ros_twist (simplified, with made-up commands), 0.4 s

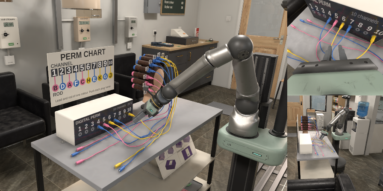R 437 -397 901, 39 -59 -71, -83 -56 0, 22. Base. Camera 1343 374 1429, -74 -59 -32, -64 77 4

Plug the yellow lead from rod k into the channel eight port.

twist: {linear: {x: 0.159, y: 0.100, z: -0.003}, angular: {x: 0.01, y: 0.00, z: 0.73}}
gripper: {position: 0.022}
cmd_vel: {linear: {x: 0.000, y: 0.000}, angular: {z: 0.000}}
